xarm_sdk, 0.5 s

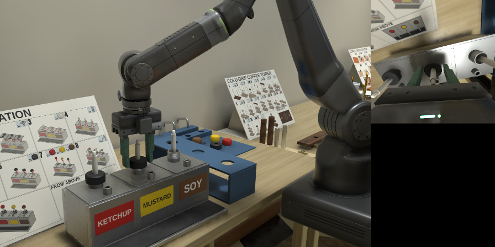R 401 417 152, 0 0 -100, -21 -98 0, 53. Base. Camera -300 997 503, 66 -70 -28, -73 -69 1
arm.set_servo_cartesian([400.6, 417.3, 151.8, -179.8, -0.2, -11.9])
arm.set_gripper_position(406)
base.move(0.0, 0.0, 0.0)

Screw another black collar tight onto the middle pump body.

arm.set_servo_cartesian([400.9, 417.9, 152.4, -179.9, -0.3, 50.9])
